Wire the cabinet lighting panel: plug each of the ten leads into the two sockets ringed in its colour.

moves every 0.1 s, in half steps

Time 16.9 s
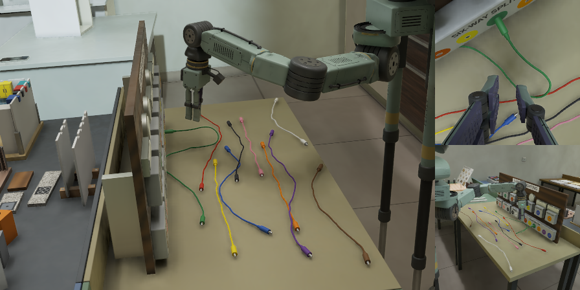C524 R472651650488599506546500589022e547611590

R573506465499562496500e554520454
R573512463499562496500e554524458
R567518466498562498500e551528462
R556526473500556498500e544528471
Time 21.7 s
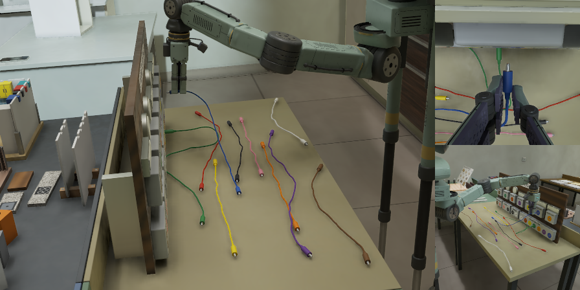C524 R458635664490599499488500599011e532598611

R486504498
hold
hold
hold
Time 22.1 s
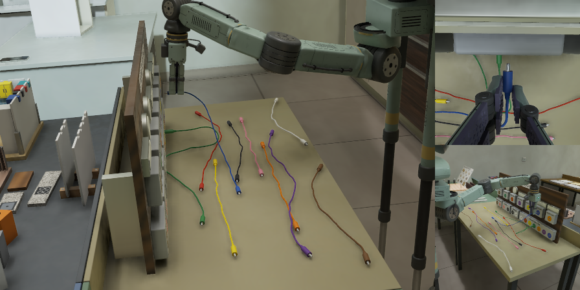C524 R456635664489599499489500599011e531598612

R494500501
R490500501502500498500
R490502499
R490500499
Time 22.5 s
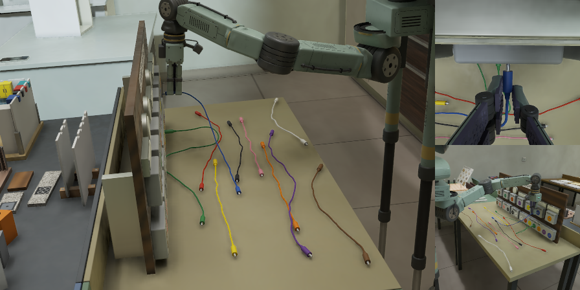C524 R454635664490599500489499599011e531599613

R492500499
R492500499
R492500499
R494500499
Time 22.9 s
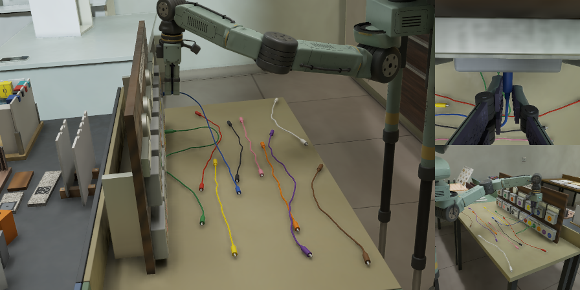C524 R452635664490600500489499599011e530599614

R496500500
hold
hold
R490500499500498502500e500492504
R486500498500498504500
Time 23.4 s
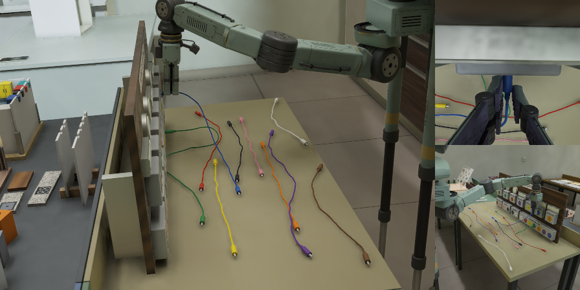C524 R452635664490599499488499599011e530598615

R484502498500500504500
R484502498
hold
hold
R494500499500500502500
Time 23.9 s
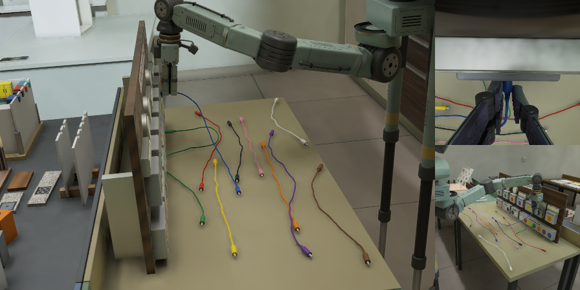C524 R451635664489599499488500599011e529598615

R498500500
R500500500500500500500
R502500500
hold
hold
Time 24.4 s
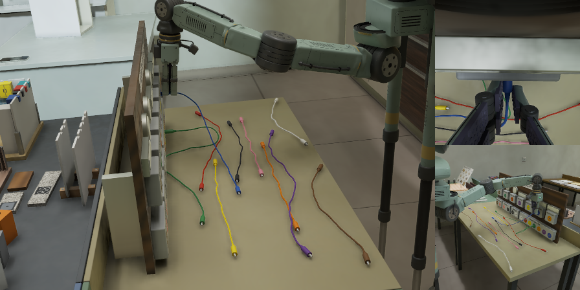C524 R451635664489599499488500599011e529598615

R502500500500500500511
hold
hold
hold
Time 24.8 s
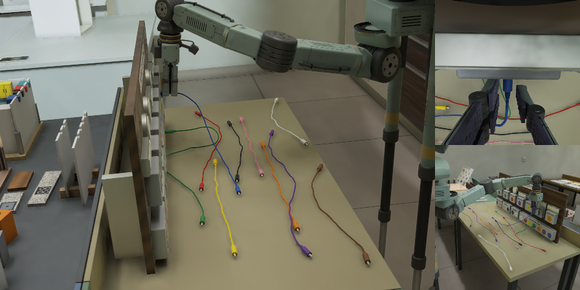C524 R451635664489599499488500599022e530598615

hold
hold
R502490500
R506474497
R514460486500496500500
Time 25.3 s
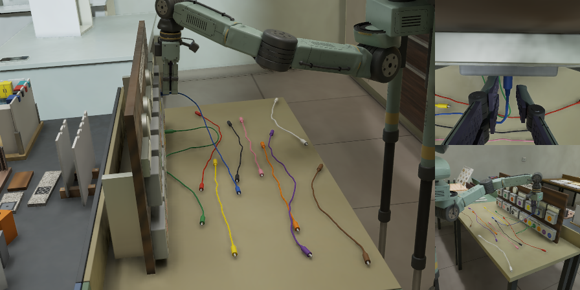C524 R452633663489599499488500599022e530597615

R524452467500490500500
R537460442500476500500e535474458
R548478419500460500500e550482438
R552502406500450500500e557494427
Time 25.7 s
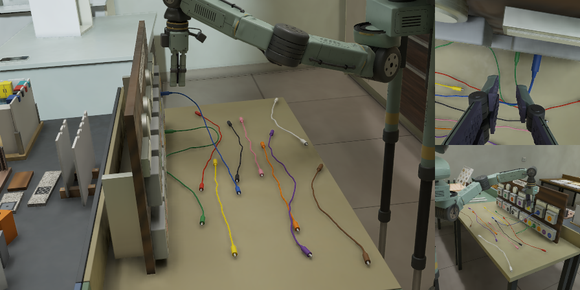C524 R459625652489599497471500596022e537592606

R555522398500444498500e564504423
R554534402500444498500e563510431
R554542402500442500500e567516434
R554546402500442500500e568518438
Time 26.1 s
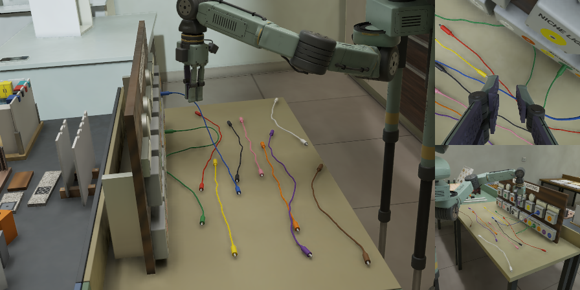C524 R470630632491599493437499578022e552594590

R552550406500444498500e565518448
R552552406500444498500e564518454
R552552408500444498500e566520458
R552554410498444498500e563520463
